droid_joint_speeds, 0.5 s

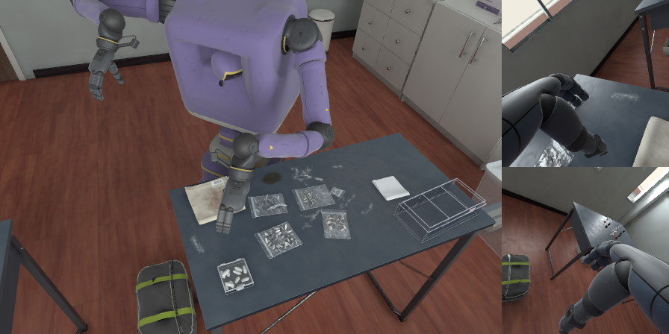R joints 112 68 -94 137 -115 79 -108, 450 -258 996, 0 0 -100, 100 0 0, 83, tips 17 -11 104, 26 92 107, 7 92 107. L joints 46 31 -32 96 19 -81 52, 625 267 841, 9 -10 -99, -94 -34 -5, 67, tips 17 0 106, 26 -82 107, 7 -82 107. Torso joints 276. Camera 1108 574 1585, -64 -31 -70, -45 89 2

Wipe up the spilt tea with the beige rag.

[0.00, 0.00, 0.00, 0.00, 0.00, 0.00, 0.00, 0.00, 0.000, 0.000, 0.000, 0.000, 0.000, 0.000, 0.000, 0.000, 0.000, -0.06, 0.15, -0.06, 0.25, 0.34, 0.09, -0.47, 0.34, 0.000, -0.006, 0.000, 0.000, 0.012, 0.000, 0.000, 0.012, 0.000, 0.000]
